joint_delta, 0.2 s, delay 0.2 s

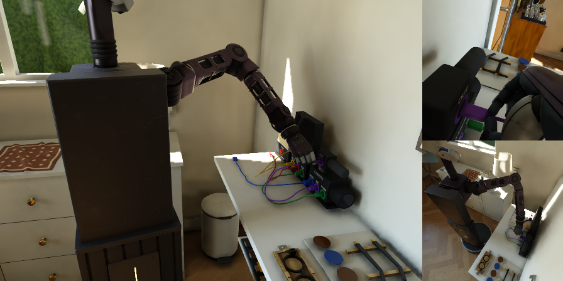R joints 117 58 109 101 -13 9 -39, -86 -614 141, -17 -44 -88, -96 26 6, 0, tips 13 30 91, 16 45 92, 5 38 53, -8 36 48, -19 34 43. Torso joints 744. Base. Camera -772 22 592, 86 -33 -39, -36 -93 1

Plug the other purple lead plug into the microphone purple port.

R510522495452495523491500t502506497i501494497m500500500r500500501l500500500
